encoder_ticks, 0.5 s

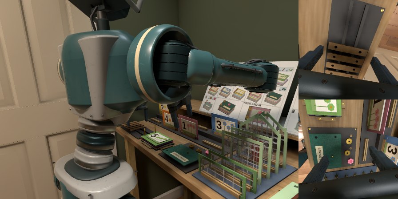R joints 78 24 -88 125 -116 97 9, 353 -38 150, 26 0 -97, 97 1 26, 94. L joints 80 68 -103 108 -101 71 -62, 403 335 54, 0 0 -100, -97 24 0, 110. Torso joints 404. Base. Camera -300 -516 409, 68 71 -20, 71 -70 -7
2932,2320,1052,3474,732,3150,2145,94,2961,2823,879,3278,902,2850,1344,110,404,0,0,2048

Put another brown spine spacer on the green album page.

2932,2319,1052,3471,733,3150,2143,94,2924,2802,868,3248,880,2809,1346,110,404,0,0,2048
